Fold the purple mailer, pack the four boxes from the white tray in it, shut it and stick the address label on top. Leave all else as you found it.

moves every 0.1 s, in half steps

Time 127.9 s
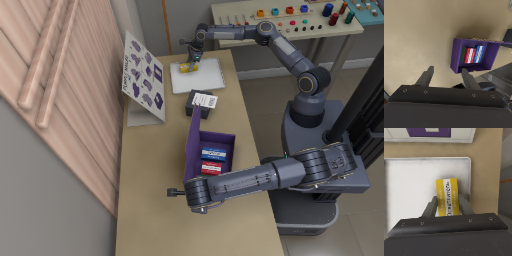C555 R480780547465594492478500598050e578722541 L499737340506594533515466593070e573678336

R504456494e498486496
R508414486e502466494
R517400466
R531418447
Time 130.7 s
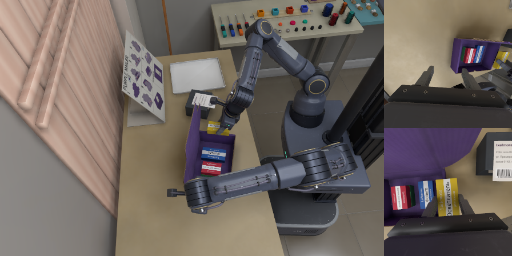C555 R516758422465594506517500599050e559688493 L499737340506594533515466593070e573677336

R478502400e462528407
R481502408e473526412
R489500442
R498498482
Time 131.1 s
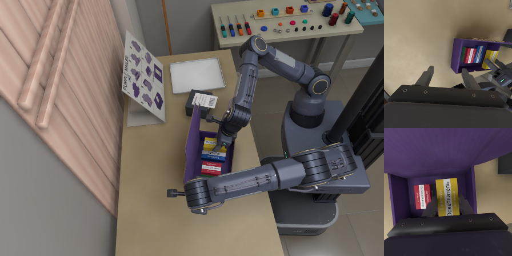C555 R512759404466594506517499599050e553693475 L499737339506594534515466593070e573678336

hold
hold
hold
hold
hold
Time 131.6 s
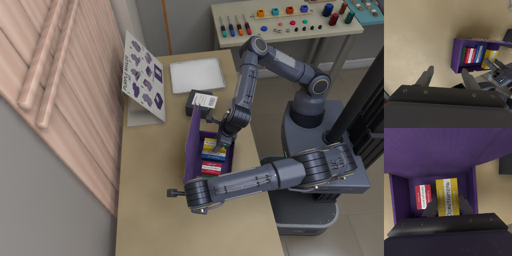C555 R512759404465594506517500599050e553693475 L499737339506594534515466593070e573678336

R502498506
hold
hold
hold
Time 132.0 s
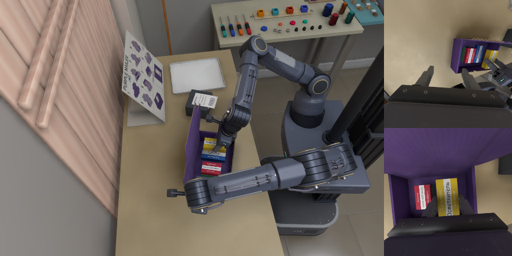C555 R512759404465594506517500599050e553693476 L499737339506594534515466593070e573678336

R500528502
R498558502
R496566502e482532498
R498554502e484530498
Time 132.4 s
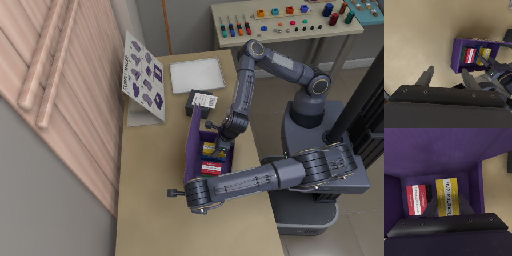C555 R511770404465594506517500599050e551697475 L499737339506594534515466593070e573678336

R500536504
R500524502
R502510502
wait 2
R502498502
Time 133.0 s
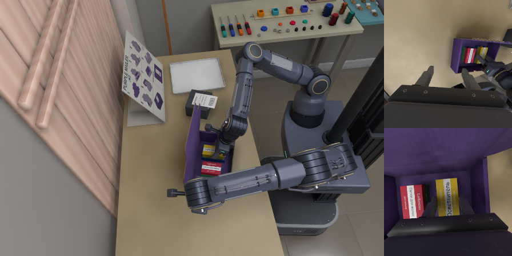C555 R511774405465594506517500599050e550699475 L499737339506594534515466593070e573678336

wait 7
R502498502500500500534
hold
hold
hold
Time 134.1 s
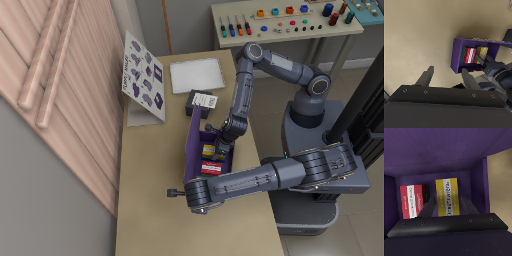C555 R511774405465594506517500599069e550699475 L499737339506594534515466593070e573678336

hold
hold
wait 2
R502490502
R502454502
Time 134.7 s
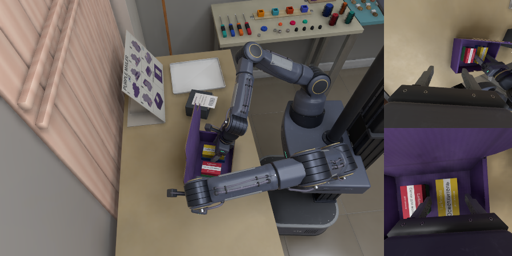C555 R511774405465594506517500599084e550699475 L499737339506594534515466593070e573678336

R502418508500496500500
R497414532500480500500e523468546
R489434560502462500500e521480578
R483454582504450500500e526488598
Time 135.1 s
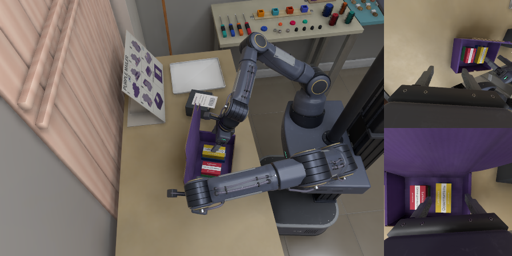C555 R509758411465594502503499600084e554692484 L499737339506594534515466593070e573678336

R483462590504444500500e532494605
R484468594504440500500e534504605
R481468592504440500500e536510595
R481468590504440500500e535516585
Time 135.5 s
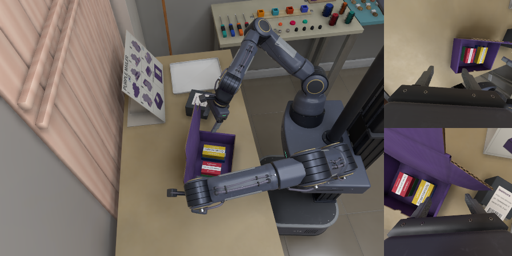C555 R505751430467594489461497592084e562692506 L499737340506594534515466593070e573678336

R481468592504442500500e533522575
R482468594504440502500e529526568
R481470590504440502500e523530556
R481470592506440500500e515530544
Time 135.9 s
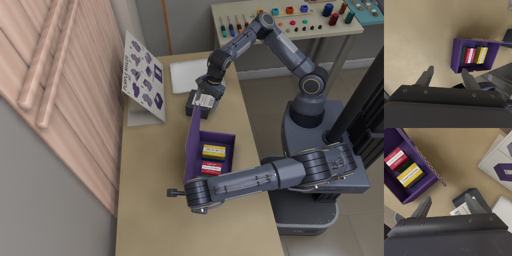C555 R501744450473594478426495567084e569697521 L499737340506594534515466593070e573678336

R481470592506440500500e509530532
R481468592504440500500e502528522
R485472584504446500500e498522512
R493482550504466502500
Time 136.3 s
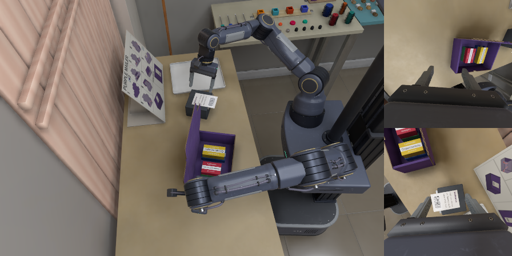C555 R497738469485595472405494531084e570703526 L499737340506594534515466593070e573678336

R498492516502486502500
R502498500
hold
B500501500
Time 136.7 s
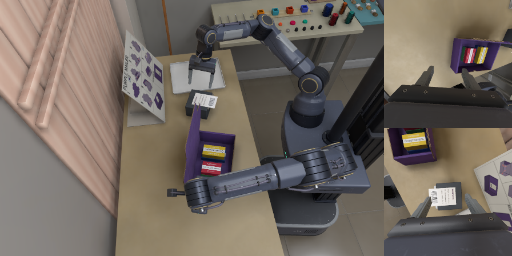C555 R497737471486595472403493524084e570703527 L499737340506594534515466593070e573678336

B500509496
B499522491
B499537485
B498548481
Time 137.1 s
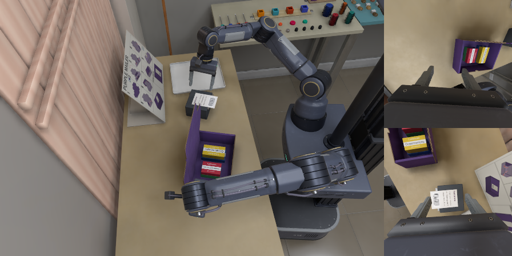C555 R498737467485595472404493527084e573703520 L497736335506594533518466592070e571678329

B498556477
B498559476
B499560475
B499556477
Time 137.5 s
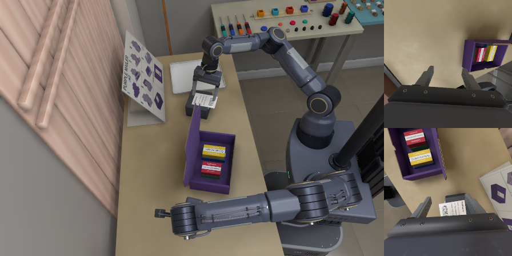C555 R501737451483595473406493534084e579703499 L491737320509594533524466591070e564678309

B499546481
B499536485
B499520492
hold
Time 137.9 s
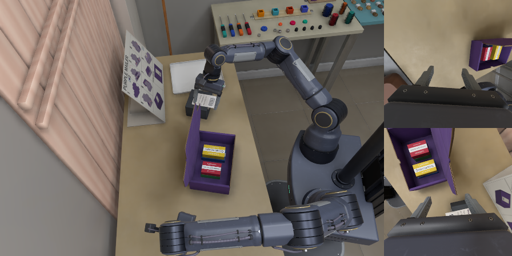C555 R502737441482595474408492538084e583703486 L486737310510594533528466590070e559678297

hold
hold
hold
hold
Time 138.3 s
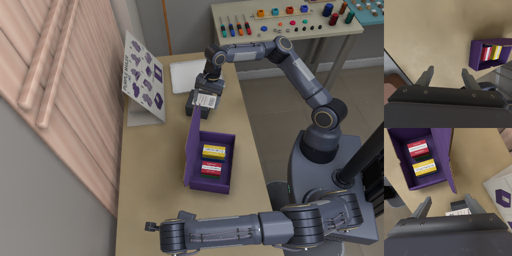C555 R502737442482595474408493538084e583703486 L486737311510594532528466590070e559678297

hold
hold
R496484537502476500500 L499486520506480489500
R492472566504456497500 L496474539513460480500
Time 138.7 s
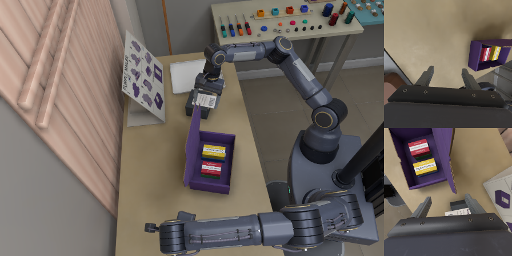C555 R502737442482595474407493536084e582703486 L486736311510594533527465590070e558678298

R494480552502466498500 L495470547516452475500
R499492518 L495470547516450473500
L497470547516450471500
L495470547516450471500
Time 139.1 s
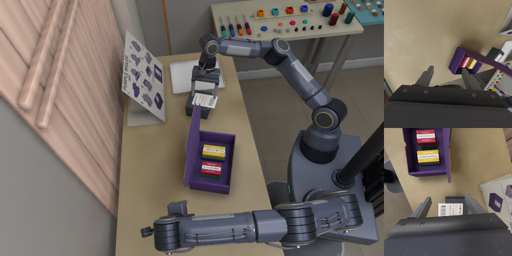C555 R501733451489595472402493517084e580703484 L485730323513586549482453587070e555680299

R502500500500500500500 L496470549516452471500
L498472549515454469500
L498472551515456465500
L498474549514458463500
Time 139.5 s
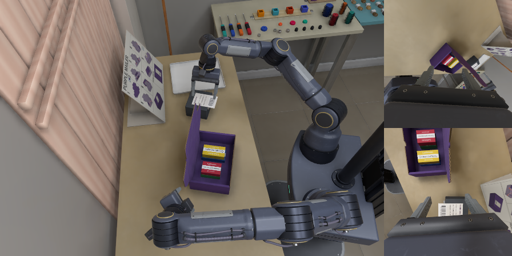C555 R501733451489595472402493517084e580703484 L484724333513577563444454568070e554680301

L498476551514460459500
L498478551516462459500
L498478553516464457500
L500478553515466455500
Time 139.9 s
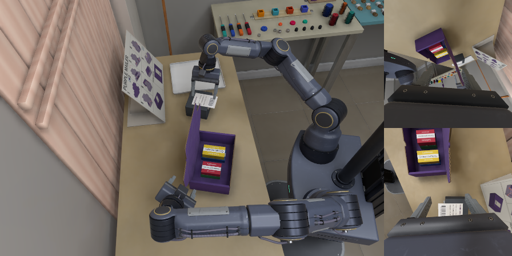C555 R501734451489595472402493517084e580703484 L483719344515565574415470544070e552682303

L500478555515466453500
L501480557513468455500
L505482572511474466500
L511488583508482476500
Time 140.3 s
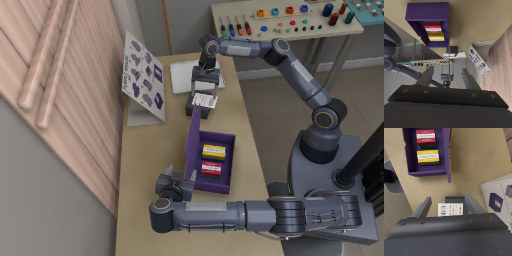C555 R501734451489595472402493517084e580703484 L482715357516553584402495522070e552681305

L509492555504490487500
hold
L502498498
hold
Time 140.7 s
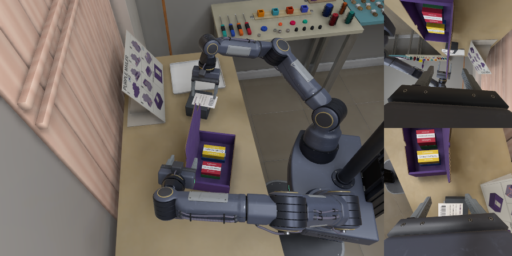C555 R501734451489595472402493517084e580703484 L483714364515550585401501517070e553680307

hold
hold
hold
R502498498
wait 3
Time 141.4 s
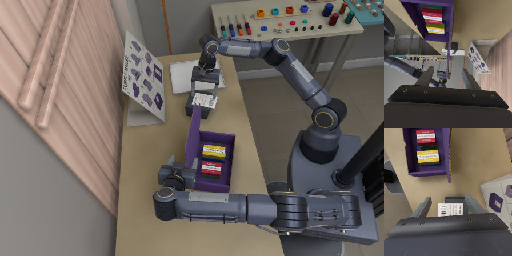C555 R501733451489595472402493517084e580703484 L483714364515550585401501517070e553680307

L507500519500500500460
L510500539500500500460
L512498549500500500460
L511498543
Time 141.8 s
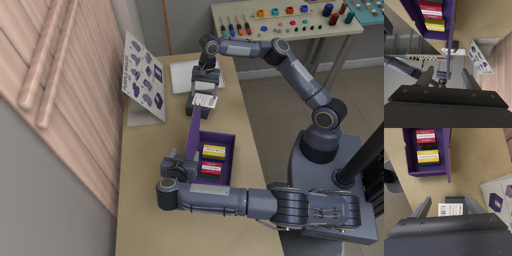C555 R501733451489595472402493517084e580703484 L485714372515550585402501517065e553679309

L508498527
L503498508500500500460
L502498500500500502460
L502500498500500502470
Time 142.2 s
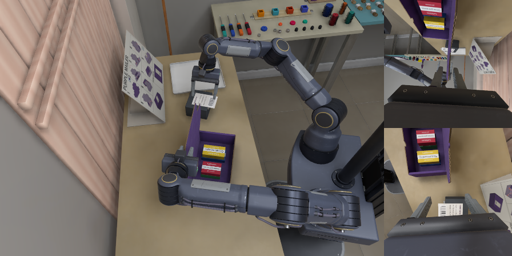C555 R501733451489595472402493517084e580703484 L485714375515550585401500517018e554678310

R502498500
L506500497500500502500
L524500496505500521500
L543502491508500541500
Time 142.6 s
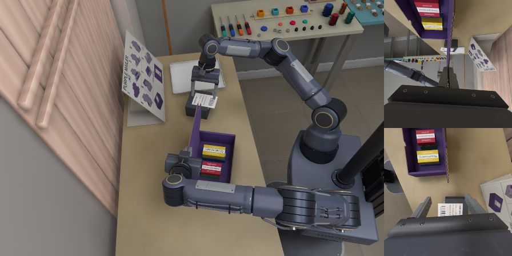C555 R501733451489595472402493517084e579703484 L488715374509550586402489517002e557675308

L553506490510500551500
L551510490510500553500
L547512491508500553500
L543514491508500553500
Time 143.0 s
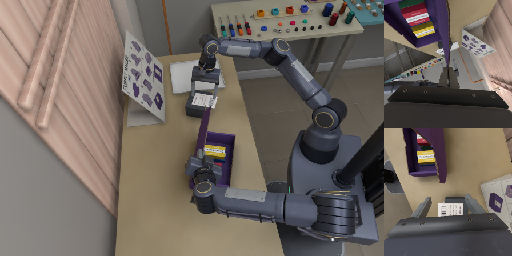C555 R501733451489595472402493517084e579703484 L498716372493545589411457515002e574666300

L531514493508500553500
L522514497509500555500
L514514498508500553500
L512516498508502553500
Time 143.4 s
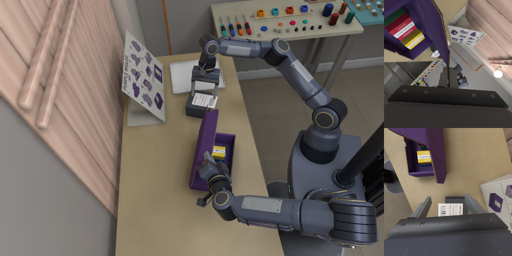C555 R501733451489595472402493517084e579704484 L503719372478533592434426511002e582664296

L512518498508502553500
L510518498510502553500
L506518499510502551500
L506520499508502551500
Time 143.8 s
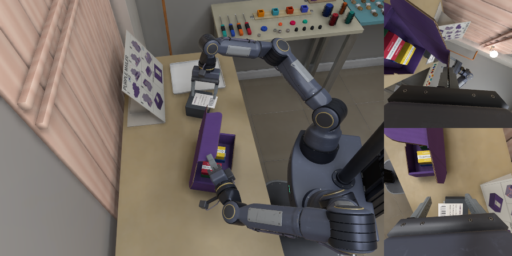C555 R501733451489595472402493517084e579704484 L505723371467514593473404505002e581665292

L504520499508502553500
L502520500510502551500
L500520500510502551500
L498522500508502553500
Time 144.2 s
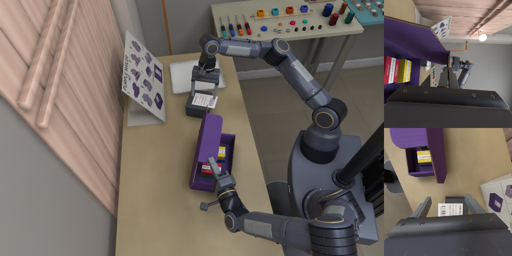C555 R501733451489595472402493517084e579704484 L505727371465494593512401498002e573672288

L496520501508502551500
L494520501508502549500
L492520501508502551500
L490520502508502553500
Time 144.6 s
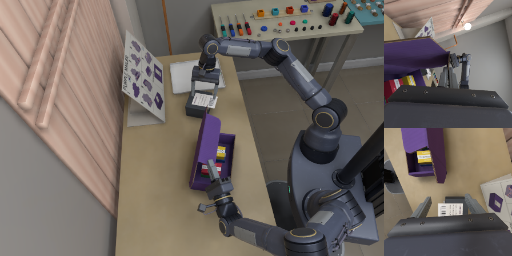C555 R501733451489595472402493517084e579703484 L504731371471475592548413492002e561684284

L488518502508502551500
L488518502508502549500
L492512501505500530500
hold
